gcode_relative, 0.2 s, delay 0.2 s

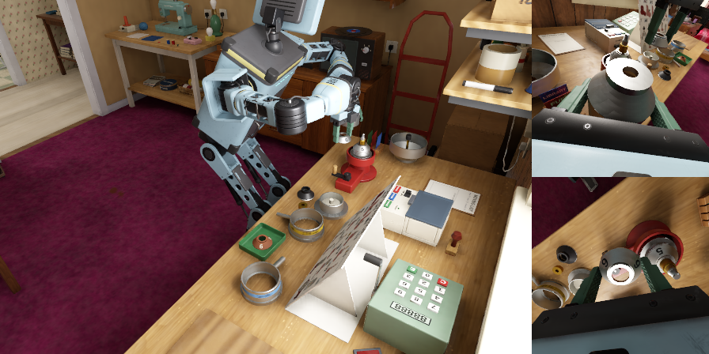R 463 -102 952, -1 0 -100, 42 91 -1, 65. L 435 113 922, 49 -81 -34, -85 -52 1, 85. Base. Camera 790 -1383 1687, -38 72 -58, 90 44 -3

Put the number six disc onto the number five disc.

T1 G91 G1 X24.2 Y23.4 Z7.1 A0.0 B0.0 C0.0 S55.7
T2 G91 G1 X0.0 Y0.0 Z0.0 A0.0 B0.0 C0.0 S70.0
